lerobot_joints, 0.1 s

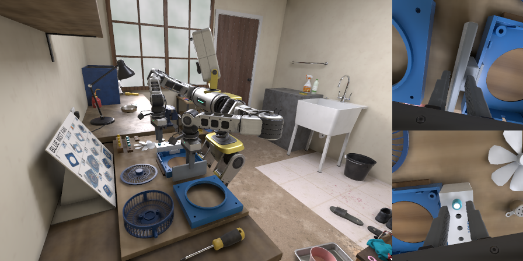R joints 115 1 -110 91 -64 72 74, 382 63 110, 0 0 -100, 12 -99 0, 26. L joints 123 83 -122 130 -86 89 -134, 312 320 87, -1 0 -100, -2 -100 0, 24. Torso joints 368. Base. Camera 590 959 514, -40 -84 -36, -91 42 3
{"right_j1.pos": 114.8, "right_j2.pos": 0.7, "right_j3.pos": -110.1, "right_j4.pos": 90.7, "right_j5.pos": -63.8, "right_j6.pos": 71.8, "right_j7.pos": 74.4, "right_grip.pos": 24, "left_j1.pos": 123.4, "left_j2.pos": 82.8, "left_j3.pos": -122.0, "left_j4.pos": 130.4, "left_j5.pos": -85.7, "left_j6.pos": 88.7, "left_j7.pos": -134.4, "left_grip.pos": 22, "t1.pos": 368.1, "forward.pos": 0.0, "left.pos": 0.0, "turn_left.pos": 0.0}

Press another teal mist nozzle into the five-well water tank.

{"right_j1.pos": 115.7, "right_j2.pos": 3.1, "right_j3.pos": -109.3, "right_j4.pos": 89.6, "right_j5.pos": -62.8, "right_j6.pos": 74.3, "right_j7.pos": 71.4, "right_grip.pos": 24, "left_j1.pos": 123.4, "left_j2.pos": 82.7, "left_j3.pos": -122.0, "left_j4.pos": 130.4, "left_j5.pos": -85.7, "left_j6.pos": 88.7, "left_j7.pos": -134.4, "left_grip.pos": 22, "t1.pos": 368.1, "forward.pos": -0.2, "left.pos": 0.0, "turn_left.pos": 0.0}
